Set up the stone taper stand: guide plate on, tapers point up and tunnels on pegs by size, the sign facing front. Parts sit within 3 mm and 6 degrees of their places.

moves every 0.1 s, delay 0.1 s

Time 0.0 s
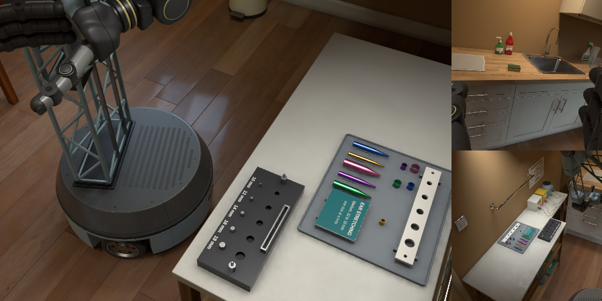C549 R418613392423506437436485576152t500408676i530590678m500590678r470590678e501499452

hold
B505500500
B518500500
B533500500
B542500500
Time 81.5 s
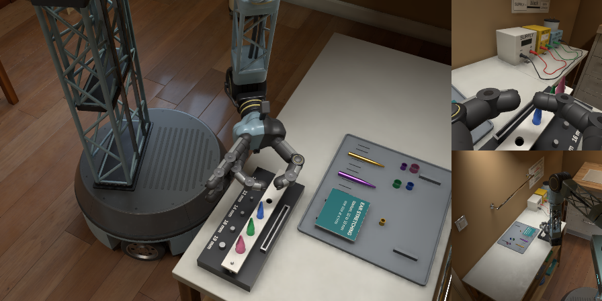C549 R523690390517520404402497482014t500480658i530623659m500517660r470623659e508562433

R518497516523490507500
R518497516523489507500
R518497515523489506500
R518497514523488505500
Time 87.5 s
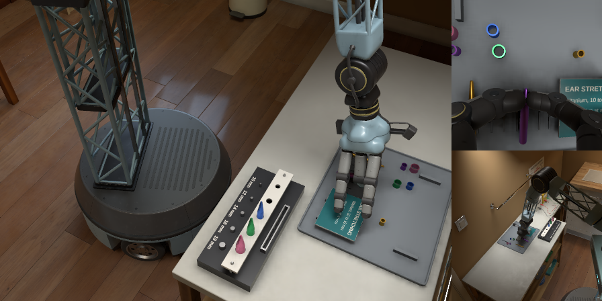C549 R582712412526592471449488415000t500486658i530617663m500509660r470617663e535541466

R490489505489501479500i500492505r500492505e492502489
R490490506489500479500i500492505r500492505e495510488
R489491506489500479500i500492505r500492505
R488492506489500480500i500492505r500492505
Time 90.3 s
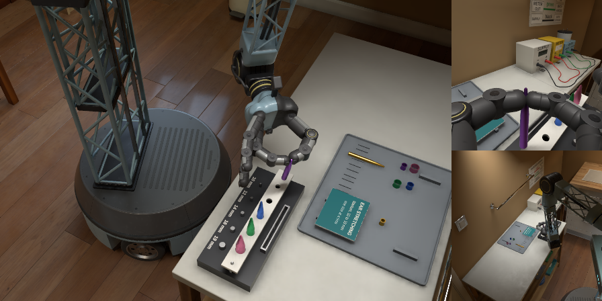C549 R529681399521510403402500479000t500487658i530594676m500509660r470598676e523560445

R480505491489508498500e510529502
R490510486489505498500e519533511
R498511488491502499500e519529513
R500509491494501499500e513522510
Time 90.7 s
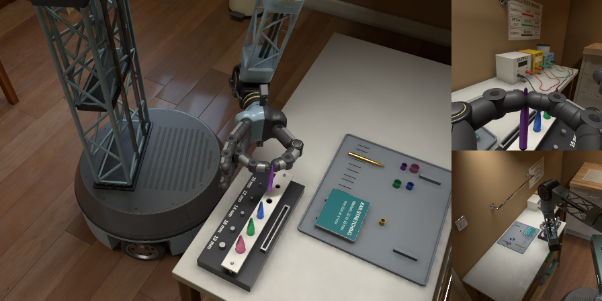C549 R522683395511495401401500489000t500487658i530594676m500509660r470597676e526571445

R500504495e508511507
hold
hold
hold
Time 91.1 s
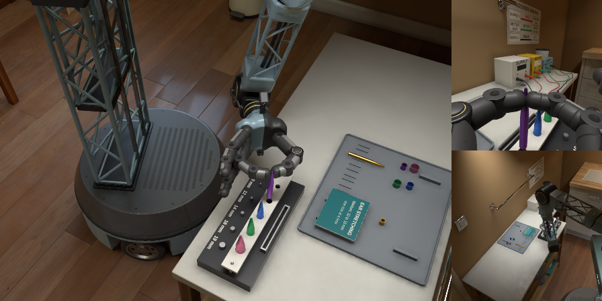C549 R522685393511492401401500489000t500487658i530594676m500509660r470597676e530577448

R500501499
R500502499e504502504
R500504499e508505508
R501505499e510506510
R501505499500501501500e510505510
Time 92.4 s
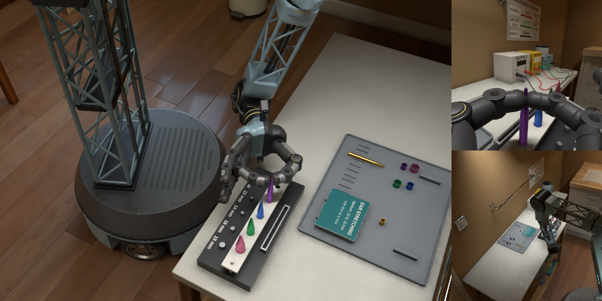C549 R522690393511492401401500489000t500487658i530594676m500509660r470597676e538583457

R500505502
R500504502
R500505502
R500506501
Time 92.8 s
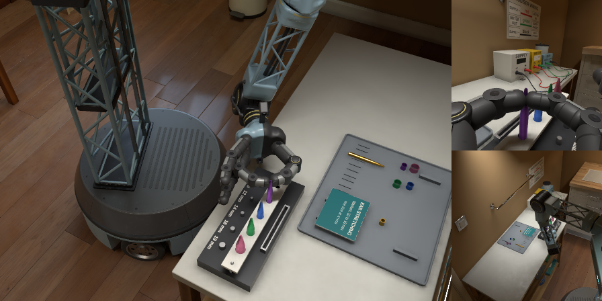C549 R522692394511492401401500489000t500487658i530594676m500509660r470597676e538585457

R500505501
R499505501
R500505501
R500506500
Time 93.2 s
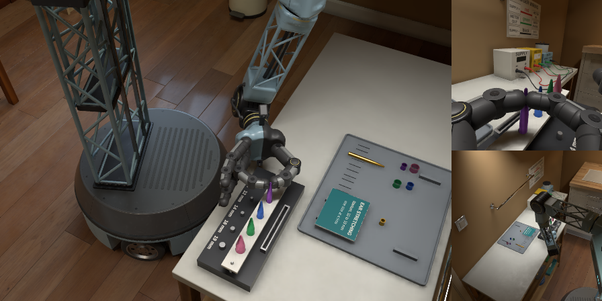C549 R522695394511491401401500489000t500487658i530594676m500509660r470597676e538587457

R500506500
R500505500
R500505499
R500504499
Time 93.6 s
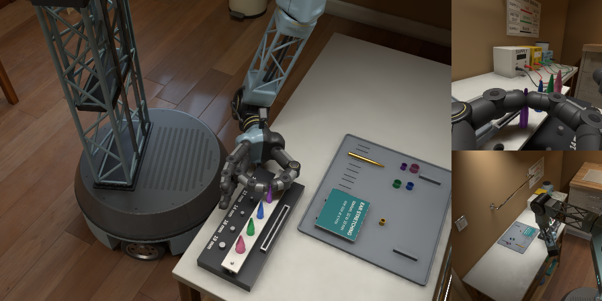C549 R522697394511491401401500489000t500487658i530594676m500509660r470597676e538590457

R500500500
hold
hold
hold
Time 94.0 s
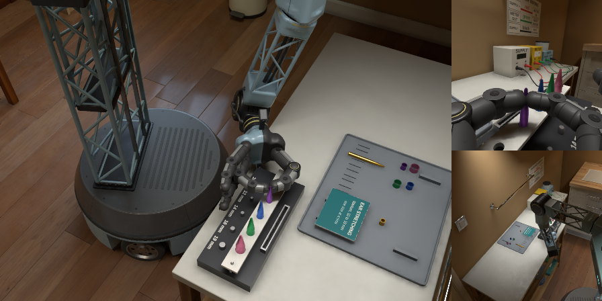C549 R522697394511492401401500489000t500487658i530594676m500509660r470597676e538590457

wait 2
Rm500493496r500499500
R499499501t500502499m500497498
Rt500499500m500499500r500501500
R500498500m500501500r500501500
R500497500t500499500
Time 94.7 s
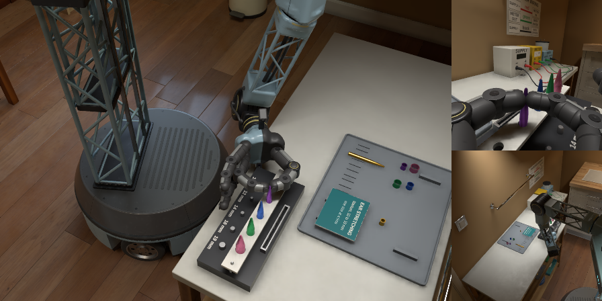C549 R522697394511492401401500489000t500486658i530594676m500509660r470598676e538590457

R500493500t500499500m500502500
R500488500t500496500i500511495m500505500r500510494
R502485502501500501500t500493500i500520489m500508500r500518489
R505485505503499502500t500495500r500520487
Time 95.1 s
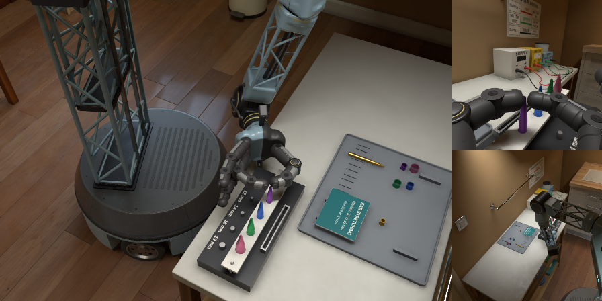C549 R522694394511492401401499489005t500484658i530599674m500512660r470602673e538587457

R510489510506499503500i500516490r500514490
R514493514509498504500i500511492r500510492
R518496520513497506500i500510492r500507494
R522497524516495509500
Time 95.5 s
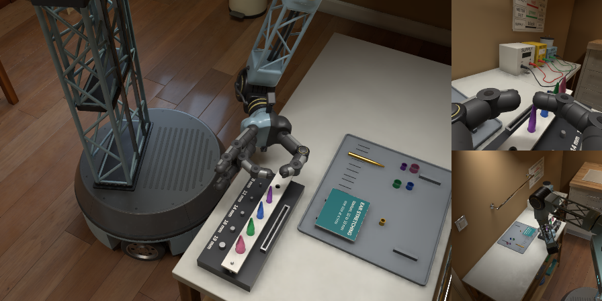C549 R527690399513502401401496487014t500480658i530619662m500518660r470621660e540577460

R527497529518494510500r500502498
R530497532520492511500r500502498
R532497534522490510500i500501499r500503497
R532497534522489510500
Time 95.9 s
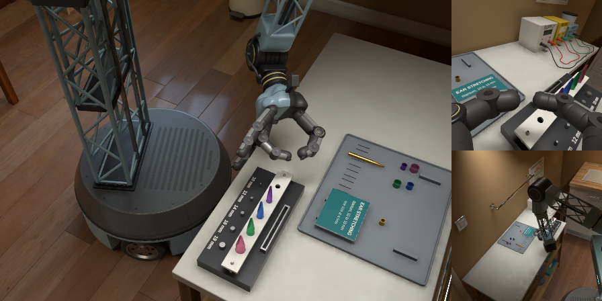C549 R538690411520530407404486475014t500480658i530624658m500518660r470622659e541558466

R532498533522488510500
R533498533521486509500
R533498533521485508500
R532498532521484507500
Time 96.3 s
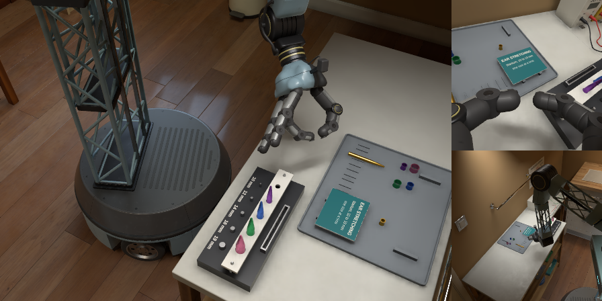C549 R552690425529558424413484454014t500480658i530624657m500518660r470622659e536536471

R532498532521484506500
R532498532521483504500
R533498532520482503500
R533499531520481502500
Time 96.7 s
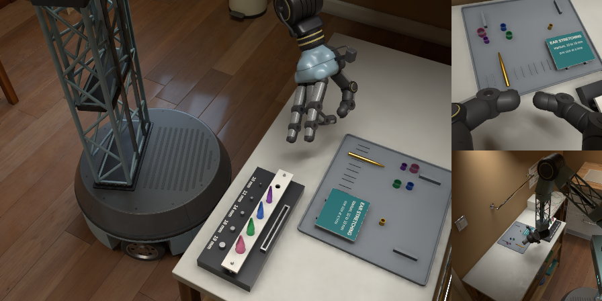C549 R565690440538579452427494432014t500480658i530624657m500518660r470622659e527522472

R533500531520481500500
R532500530519481499500
R529499526517482497500
R527500523515484496500
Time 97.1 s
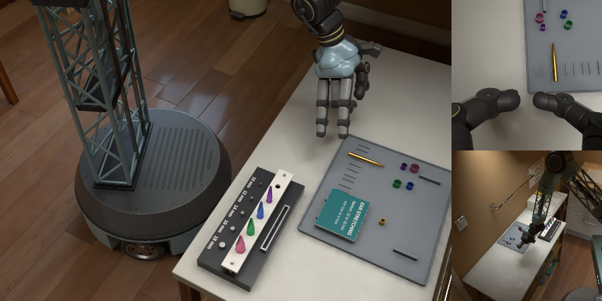C549 R579690454545588484447512416014t500480658i530624657m500518660r470622659e516518462

R522503519513487496500
R518506515510490496500
R513514510507493497500
R508520505505496497500
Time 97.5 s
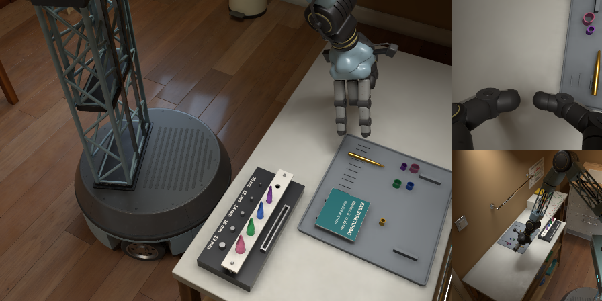C549 R587692463550587506463527411014t500480658i530624657m500518660r470622659e505527446

R504520502503498498500
R501515500
hold
R500503500
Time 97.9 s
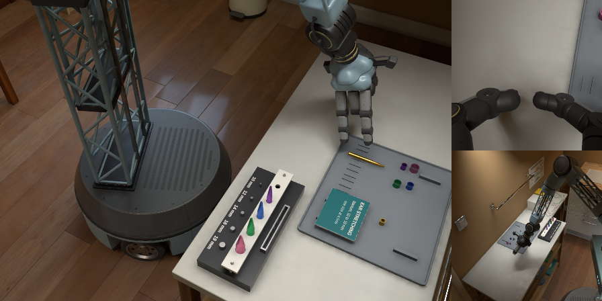C549 R589699464551586510466531411014t500480658i530624657m500518660r470622659e503537439

hold
hold
R501504499r500503498
R501510499t500501500m500499500r500504496
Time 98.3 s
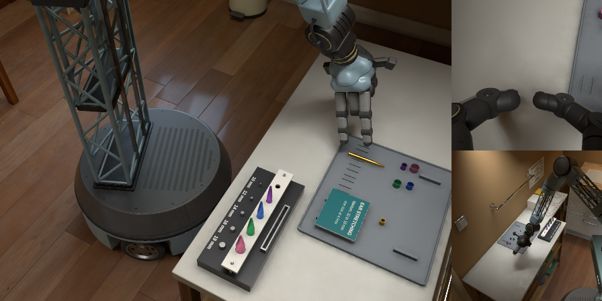C549 R589699464551585510466531411014t500480658i530624657m500518660r470622659e503538439

R501514498500499500500r500502498
R503515497
R506510495
R510505494
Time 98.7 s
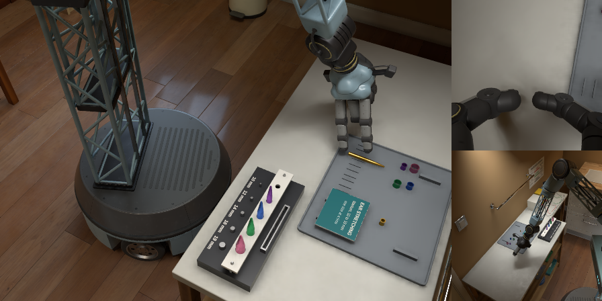C549 R590705462551585511467531411013t500481658i530624657m500517660r470625657e504543437

R511501494
R509499495
R504495497
R500491499500500501500
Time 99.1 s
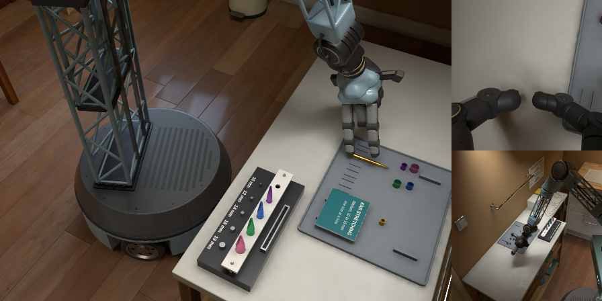C549 R594705460551585511467531411013t500481658i530624657m500517660r470625657e505545437

R499491496500501503500
R500495492499502505500
R501501485499503508500
R502505478499504511500
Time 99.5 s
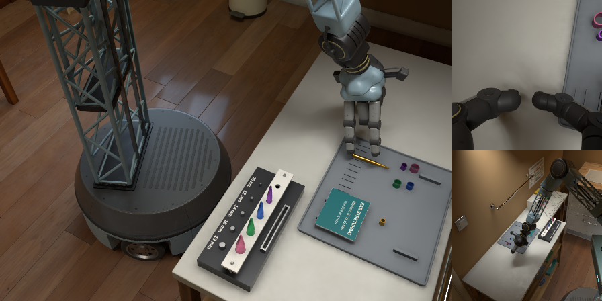C549 R593703458547588509464529411013t500481658i530624657m500517660r470625657e507540440

R503508472498505514500
R504510467497507517500e545495542
R506510462496508519500e548502545
R505511458494509521500e549513544
